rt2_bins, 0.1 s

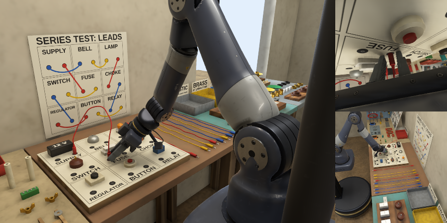R 536 77 42, 46 53 -71, -76 64 -1, 24. Base. Camera -123 463 467, 67 -65 -34, -70 -72 0

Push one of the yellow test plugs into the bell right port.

0 126 125 133 128 128 128 199 128 128 128
